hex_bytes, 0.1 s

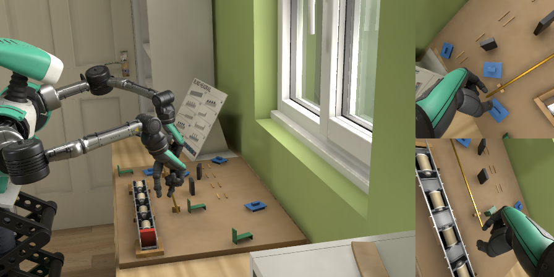R -147 580 1355, -15 95 -27, 67 30 68, 13, tips 15 27 124, 15 67 126, 6 44 74, -10 40 66, -22 39 60. L -178 610 1736, -50 86 -10, -85 -51 -16, 9, tips 15 -30 125, 15 -64 125, 6 -43 75, -10 -40 66, -21 -39 60. Base. Camera 686, -1 30 96, 100 4 0

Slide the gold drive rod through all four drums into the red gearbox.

8A08B47B488E8AA93DDC7800800800800800800800800800800800800800800800800800800800800800E76800800800800800800800800800800800800800800800800800800
